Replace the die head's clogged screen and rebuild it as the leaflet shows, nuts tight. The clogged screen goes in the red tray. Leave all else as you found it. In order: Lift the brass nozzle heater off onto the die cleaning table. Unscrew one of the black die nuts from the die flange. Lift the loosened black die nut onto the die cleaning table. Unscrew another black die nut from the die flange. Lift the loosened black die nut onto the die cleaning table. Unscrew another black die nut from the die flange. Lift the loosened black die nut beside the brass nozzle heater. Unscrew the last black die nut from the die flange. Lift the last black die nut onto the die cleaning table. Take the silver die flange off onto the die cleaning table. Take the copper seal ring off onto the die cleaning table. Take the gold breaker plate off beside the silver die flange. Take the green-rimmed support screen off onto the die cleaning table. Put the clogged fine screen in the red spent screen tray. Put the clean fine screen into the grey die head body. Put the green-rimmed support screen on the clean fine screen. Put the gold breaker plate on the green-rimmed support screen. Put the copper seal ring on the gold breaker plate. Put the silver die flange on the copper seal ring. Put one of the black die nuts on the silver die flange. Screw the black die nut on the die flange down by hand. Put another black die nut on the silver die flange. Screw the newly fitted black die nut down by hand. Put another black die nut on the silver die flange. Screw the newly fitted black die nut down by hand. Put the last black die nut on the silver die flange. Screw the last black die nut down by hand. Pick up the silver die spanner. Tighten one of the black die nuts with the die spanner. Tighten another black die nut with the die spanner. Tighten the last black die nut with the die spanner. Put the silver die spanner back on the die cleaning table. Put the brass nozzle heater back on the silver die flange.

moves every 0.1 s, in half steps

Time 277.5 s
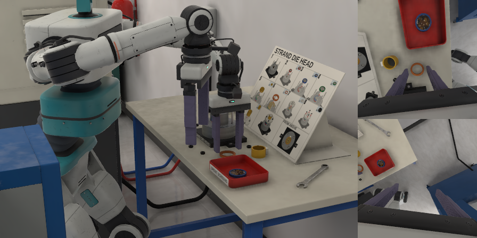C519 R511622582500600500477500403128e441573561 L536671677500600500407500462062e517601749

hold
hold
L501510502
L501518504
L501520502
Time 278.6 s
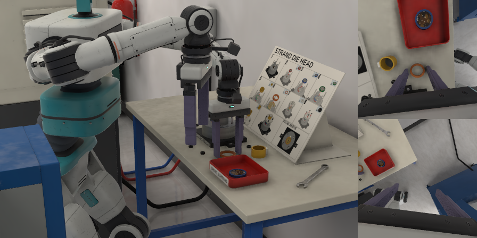C519 R511622582500600500477500403128e441573561 L536675677500600500407500462060e516603749

L500500500500500500460
L500500500500500500460
L500500500500500500490
L500500500500500500490
L500490500500500500490
L500472500
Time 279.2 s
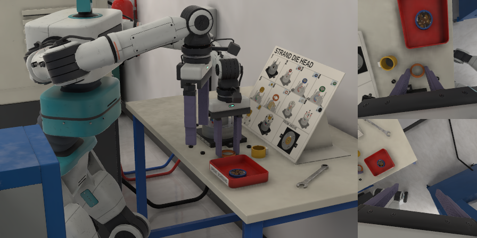C519 R511622582500600500477500403128e441573561 L536673677500600500407500462049e516603749

L500446500
L500420500
L500402506
L499392517e503442516
L495400537
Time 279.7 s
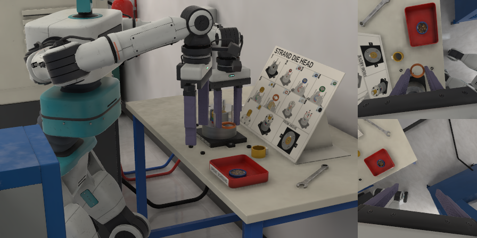C519 R511622582500600500477500403128e441573561 L536649680501600500407500462049e517592752

L490418566
L490444590
L488472605
L487492607
L488504603
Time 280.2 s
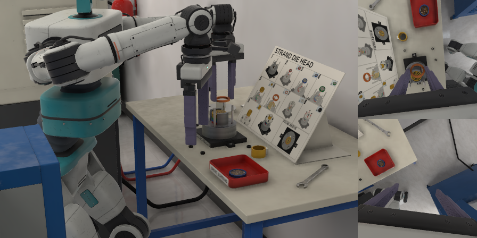C519 R511622582500600500477500403128e441573561 L533638706501600499407500462049e513587774

L489520582e469506573
L493542549
L497552522
L500550506
L500534500
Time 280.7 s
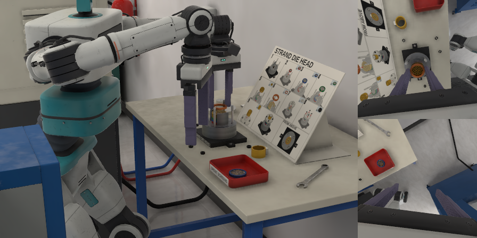C519 R511622582500600500477500403128e441573561 L531649715500600500407500462049e508592786

L500514500
hold
hold
L500502500
L500506500
L500510500
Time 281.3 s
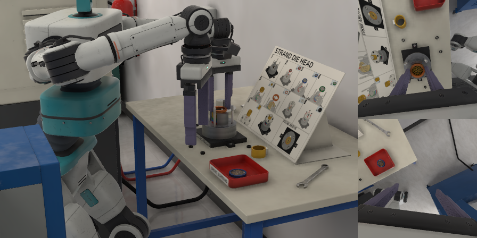C519 R511622582500600500477500403128e441573561 L531651715500600500407500462049e508593786

L500512500
L500508500
hold
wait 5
L498502501500500500513
hold
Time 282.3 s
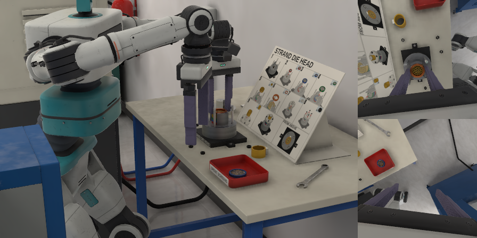C519 R511622582500600500477500403128e441573561 L531652715500600500407500462049e508593786

hold
hold
L500488500
L500470500
L502458499
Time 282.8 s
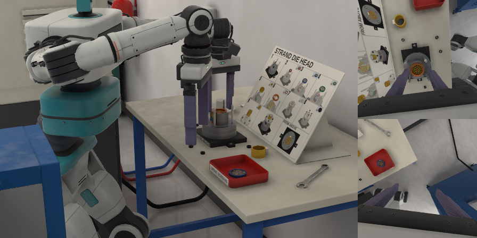C519 R511622582500600500477500403128e441573561 L531650715500600500407500462062e508592786

L503456501500502500500
L500460513500504500500
L502462531500506500500
L505472559500510500500
L507488590500512500500
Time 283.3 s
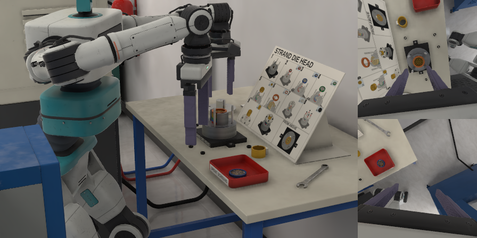C519 R511622582500600500477500403128e441573561 L532639723500600500406500467062e505589791

L509498609500512500500
L509500615500512500500
L507500616500514500500
L507500618501514502500
L509502617503512501500
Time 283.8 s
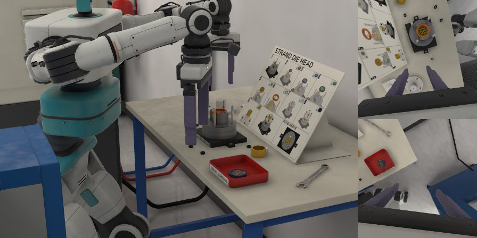C519 R511622582500600500477500403128e441573561 L534639754500600499402500479062e487590811

L509506617502512499500
L507520611502514499500
L507542605502516499500
L507566584502518499500
L504586556502516499500
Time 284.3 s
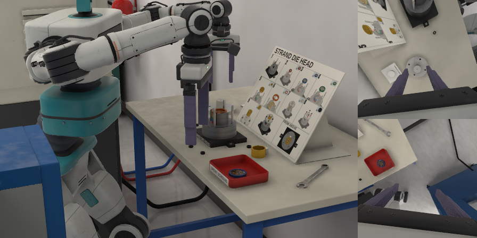C519 R511622582500600500477500403128e441573561 L536648783500600499400500493062e471590820

L504584530502512499500
L502566512500508500500
L501538504499506498500
L500516500
hold
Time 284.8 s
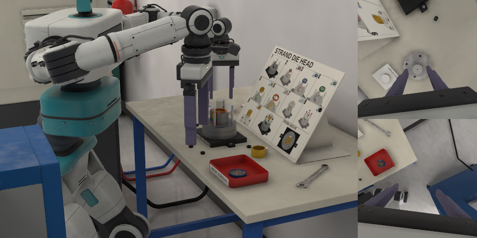C519 R511622582500600500477500403128e441573561 L537663787500600499400500501062e469592821

hold
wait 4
L499498498
hold
hold
hold
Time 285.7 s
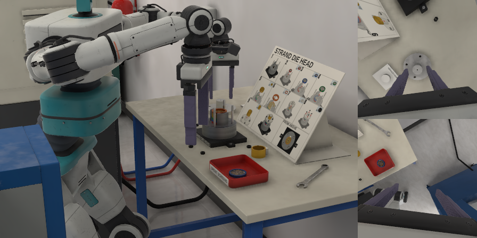C519 R511622582500600500477500403128e441573561 L536663787500600499400500501062e469592821

L500520500
L500538500
L500540500
L500532500
L500518500
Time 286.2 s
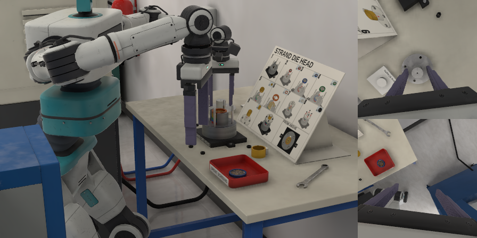C519 R511622582500600500477500403128e441573561 L536670787500600499400500501062e470593820

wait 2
L500500500500500500460
L500500500500500500460
L500500500500500500460
hold
L500500500500500500460
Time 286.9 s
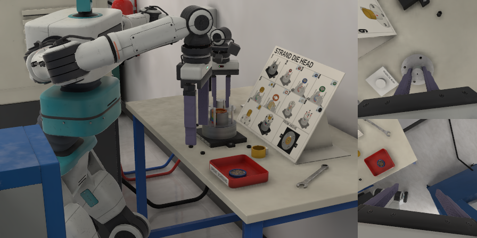C519 R511622582500600500477500403128e441573561 L536671787500600499400500501033e470593820

L500500500500500500490
L500498500500500500490
L500486500500500500490
L500470500
L502444499
L501422497
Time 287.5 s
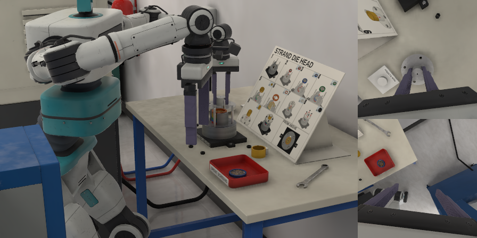C519 R512622582500600500477500403128e441573561 L536666787500600499400500501033e469592820

L501394496
L502380487
Re500502500 L500386462e526484489
L496402436e539486483
L493426410e548488474
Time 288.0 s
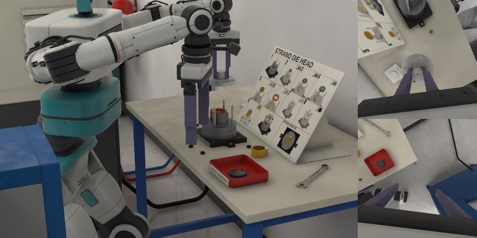C519 R512622582500600500477500403128e441573561 L536639780500600500400500501033e474589818

L491456391e557492469
L493476384500500500500e565494460
L493488382e567494453
L492492380e565494449
L490492381e567496440
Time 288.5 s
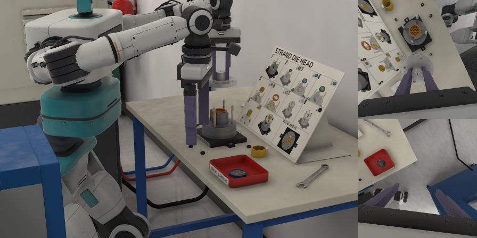C519 R512622582500600500477500403128e441573561 L534634748500600500400500500033e491587807

L491492383e567494429
L491494385e562496427
L493496395e552492428
L492502412
L494512445
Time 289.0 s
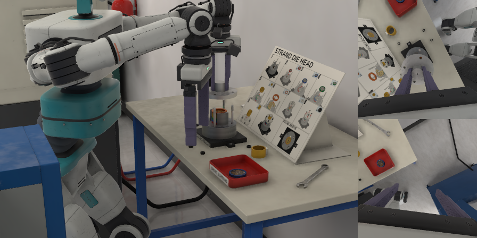C519 R511622582500600500477500403128e442574561 L532636719500600500400500501033e507587787

L498520473
L497514492
L499500498
hold
hold
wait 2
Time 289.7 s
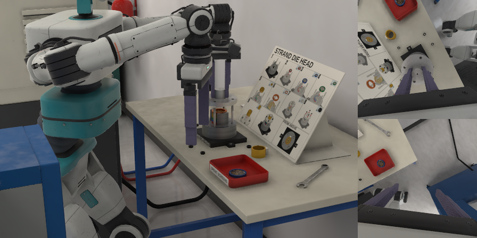C519 R512622582500600500477500403128e442574561 L531640715500600500400500501033e508588785

hold
L498492501
hold
L498492501
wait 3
L499496498
L499500498
L498502501
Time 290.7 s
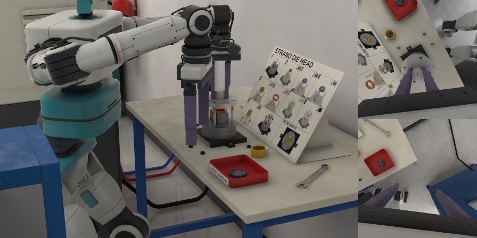C519 R512622582500600500477500403128e442574561 L531641715500600500400500501033e508589785

L498502501
L498502501
L499500498
hold
hold
L498490501
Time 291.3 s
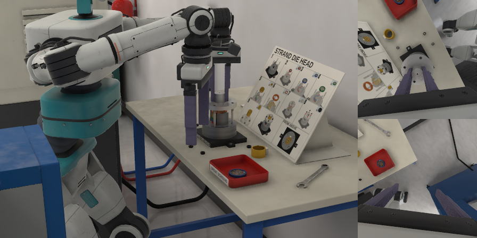C519 R512622582500600500477500403128e442574561 L531643715500600500400500501033e508590785

Re499490498 L498492501e499490503
L500502500e497496505
L500514500e499502503
L498518501
L499508498
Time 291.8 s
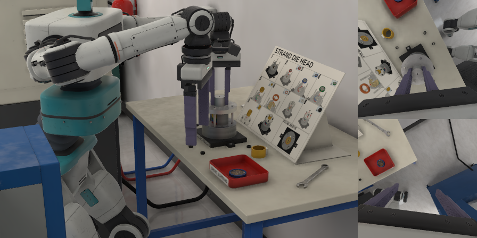C519 R512622582500600500477500403128e441573561 L531646715500600500400500501033e508590786

L497500499
L498494501
hold
hold
L498500501502500499513
hold
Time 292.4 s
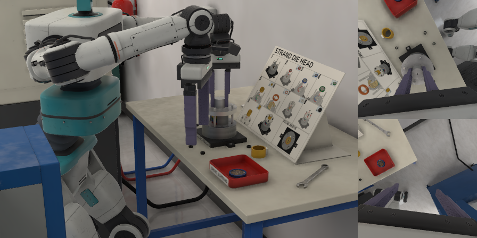C519 R511622582500600500477500403128e441573561 L531647715500600500400500501033e508591786

hold
hold
hold
L500502500
L500492500
L500474500
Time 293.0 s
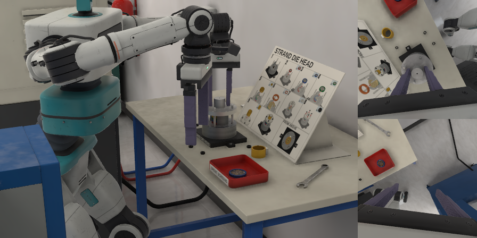C519 R511622582500600500477500403128e441573561 L531646715500600500400500501046e508591786

L500460500500498500500
L500460500500492500500
L491462490500480500500
L476464478500466500500
L456476462500452500500
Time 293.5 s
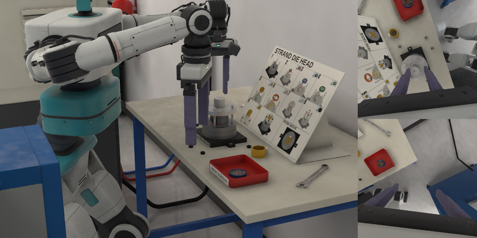C519 R511622582500600500477500403128e441573561 L527635712501600500402501481046e509586783

L435494444500440500500e517488463
L424518435501428502500e520496453
L426544436499416503500e518508454
L441570448498412501500
L461590464500414500500
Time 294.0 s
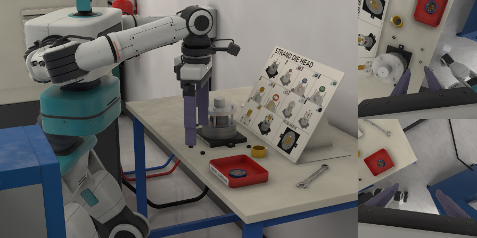C519 R511622582500600500477500403128e441573561 L509647696501600501441501420046e514587771

L477600480498422501500
L489602493498434501500
L498586501498448501500
L500560500498464501500
L500534500500480500500
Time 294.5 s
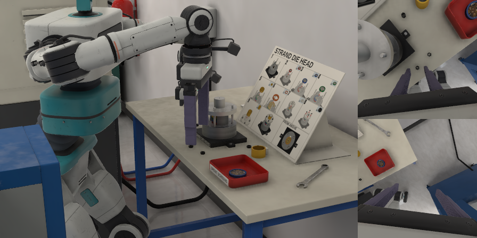C519 R511622582500600500477500403128e441573561 L507669695500600500487500401046e514600769

L500512500500492500500
hold
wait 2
L500500500500500500473
hold
hold
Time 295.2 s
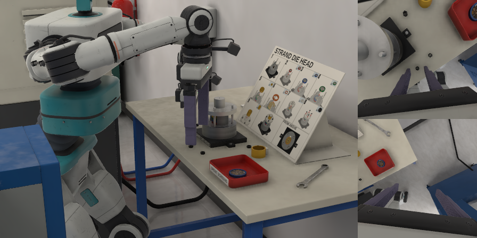C519 R511622582500600500477500403128e441573561 L507670695500600500489500401046e514601769

hold
hold
hold
L502506499500496500500
L502516499500486500500
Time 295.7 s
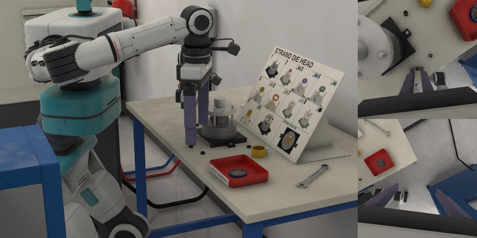C519 R511622582500600500477500403128e441573561 L508671695500600500492500400019e514601769

L500522500500486500500
L500522500500492500500
L500516500e500500500
hold
hold
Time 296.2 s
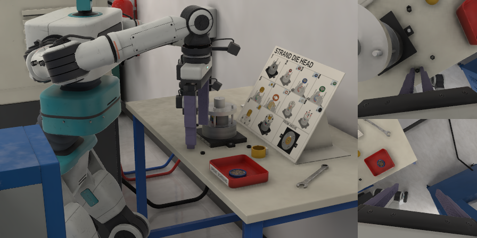C519 R511622582500600500477500403128e441573561 L507675695500600500498500400019e513603769

hold
L500500500500500500481
hold
hold
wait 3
L500490500500498500500
